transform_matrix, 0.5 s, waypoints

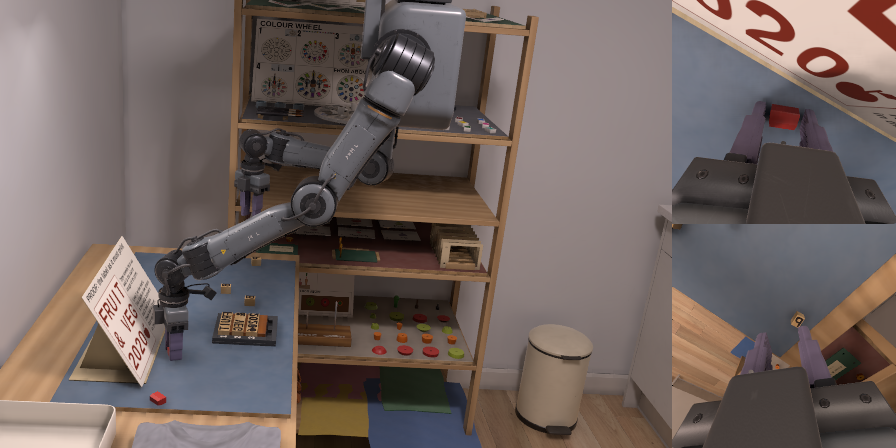R 400 -267 201, 0 0 -100, 82 -57 0, 33. L 509 250 26, 0 0 -100, 40 -92 0, 41. Base. Camera 162 1800 920, -1 -94 -33, -100 -2 8
right matrix: 0.571 0.821 -0.004 0.400 0.821 -0.571 0.001 -0.267 -0.002 -0.004 -1.000 0.201; gripper: 0.033
left matrix: 0.918 0.396 0.001 0.509 0.396 -0.918 0.002 0.250 0.002 -0.002 -1.000 0.026; gripper: 0.041
base: 0.000 0.000 0.000

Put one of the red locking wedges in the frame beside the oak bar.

left matrix: 0.918 0.397 0.002 0.509 0.397 -0.918 0.003 0.250 0.003 -0.002 -1.000 0.044; gripper: 0.019
